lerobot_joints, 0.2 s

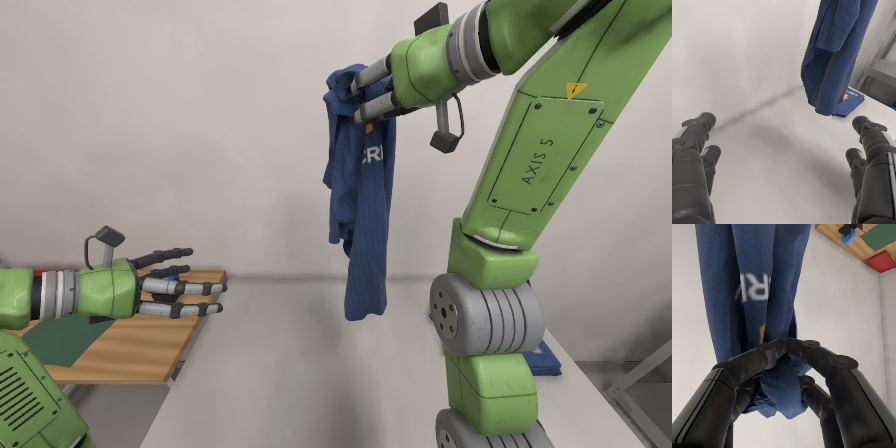R joints -4 52 79 54 146 155 27, 521 -44 777, 75 54 -37, -58 82 1, 0, tips 19 -2 146, 18 6 147, -18 3 146, -18 -17 144. L joints 47 -22 97 78 142 -152 126, 433 248 507, 64 -63 -45, -68 -73 5, 126, tips 18 74 147, 18 -74 147, -18 -74 147, -18 74 147. Torso joints 747. Base. Head 0 32. Camera 123 1 815, 85 0 -53, 0 -100 0
{"right_j1.pos": -4.0, "right_j2.pos": 51.7, "right_j3.pos": 78.7, "right_j4.pos": 53.9, "right_j5.pos": 146.4, "right_j6.pos": 155.0, "right_j7.pos": 26.9, "right_grip.pos": 0, "right_thumb_x.pos": 18.9, "right_thumb_y.pos": -2.5, "right_thumb_z.pos": 146.3, "right_index_x.pos": 18.4, "right_index_y.pos": 6.1, "right_index_z.pos": 147.1, "right_middle_x.pos": -18.4, "right_middle_y.pos": 3.1, "right_middle_z.pos": 146.2, "right_ring_x.pos": -18.4, "right_ring_y.pos": -17.1, "right_ring_z.pos": 143.9, "left_j1.pos": 47.4, "left_j2.pos": -22.0, "left_j3.pos": 96.6, "left_j4.pos": 78.0, "left_j5.pos": 141.8, "left_j6.pos": -151.8, "left_j7.pos": 126.3, "left_grip.pos": 100, "left_thumb_x.pos": 18.4, "left_thumb_y.pos": 74.0, "left_thumb_z.pos": 146.6, "left_index_x.pos": 18.4, "left_index_y.pos": -74.1, "left_index_z.pos": 146.5, "left_middle_x.pos": -18.4, "left_middle_y.pos": -74.1, "left_middle_z.pos": 146.5, "left_ring_x.pos": -18.4, "left_ring_y.pos": 74.1, "left_ring_z.pos": 146.5, "t1.pos": 746.5, "forward.pos": 0.0, "left.pos": 0.0, "turn_left.pos": 0.0, "pan.pos": 0.0, "tilt.pos": 32.0}

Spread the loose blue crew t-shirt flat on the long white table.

{"right_j1.pos": -4.0, "right_j2.pos": 51.7, "right_j3.pos": 78.7, "right_j4.pos": 53.9, "right_j5.pos": 146.5, "right_j6.pos": 154.9, "right_j7.pos": 26.8, "right_grip.pos": 0, "right_thumb_x.pos": 18.6, "right_thumb_y.pos": 28.3, "right_thumb_z.pos": 124.2, "right_index_x.pos": 18.4, "right_index_y.pos": -37.9, "right_index_z.pos": 111.7, "right_middle_x.pos": -18.4, "right_middle_y.pos": -36.4, "right_middle_z.pos": 113.5, "right_ring_x.pos": -18.4, "right_ring_y.pos": 20.8, "right_ring_z.pos": 122.3, "left_j1.pos": 47.8, "left_j2.pos": -17.5, "left_j3.pos": 95.9, "left_j4.pos": 76.3, "left_j5.pos": 143.0, "left_j6.pos": -143.0, "left_j7.pos": 122.2, "left_grip.pos": 100, "left_thumb_x.pos": 18.4, "left_thumb_y.pos": 74.0, "left_thumb_z.pos": 146.6, "left_index_x.pos": 18.4, "left_index_y.pos": -74.1, "left_index_z.pos": 146.5, "left_middle_x.pos": -18.4, "left_middle_y.pos": -74.1, "left_middle_z.pos": 146.5, "left_ring_x.pos": -18.4, "left_ring_y.pos": 74.1, "left_ring_z.pos": 146.5, "t1.pos": 746.6, "forward.pos": -0.2, "left.pos": -0.1, "turn_left.pos": 0.0, "pan.pos": 0.0, "tilt.pos": 32.0}
